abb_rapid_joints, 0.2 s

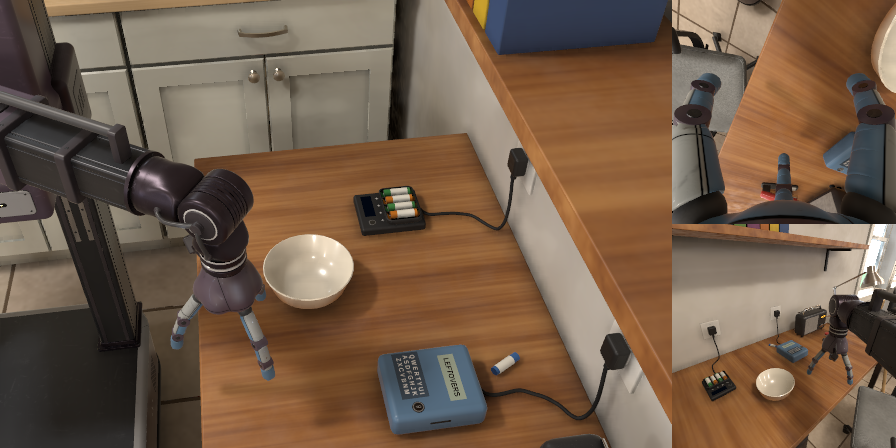R joints -56 76 68 0 -90 -34, 377 484 113, 0 0 -100, 0 100 0, 142, tips 0 -82 147, 71 41 147, -71 41 147. Torso joints 639. Camera 1065 525 976, -71 11 -69, 15 99 0
MoveAbsJ [-56.0,76.1,67.7,0.0,-90.0,-34.0], vmax, fine, tool0;
g_MoveTo 142.1;
Set_thumb [0.0,-81.8,146.7];
Set_index [70.7,40.8,146.7];
Set_middle [-70.7,40.8,146.7];
Set_torso [639.0];

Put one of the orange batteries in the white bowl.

MoveAbsJ [-58.8,76.7,68.4,0.2,-88.7,-29.2], vmax, fine, tool0;
g_MoveTo 133.1;
Set_thumb [0.0,-72.2,146.7];
Set_index [62.6,36.2,146.8];
Set_middle [-62.6,36.2,146.8];
